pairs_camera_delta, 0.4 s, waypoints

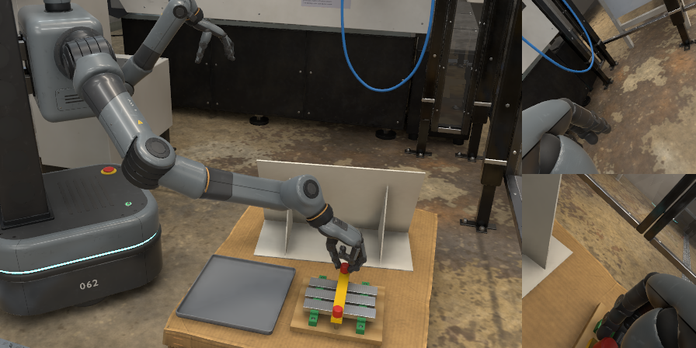R 201 216 1344, 1 91 41, 98 6 -17, 12, tips 17 33 123, 25 61 124, 6 62 124, -14 43 57. L -154 -388 1863, -1 90 43, -89 19 -41, 96, tips 17 13 122, 29 -106 123, 6 -107 125, -18 -107 121. Base. Camera 1000, 1 -90 -43

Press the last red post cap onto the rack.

R: position x=-1 y=+3 z=+1 rotation rx=+0.0 ry=+0.0 rz=+0.1 grip=-12 thumb thumb_x=+5 thumb_y=+30 thumb_z=-13 index index_x=-1 index_y=-16 index_z=-6 middle middle_x=+0 middle_y=-16 middle_z=-7 ring ring_x=+0 ring_y=-1 ring_z=+0 | L: position x=+0 y=+0 z=+0 | base forward=+0 left=+0 turn_left=+0.0
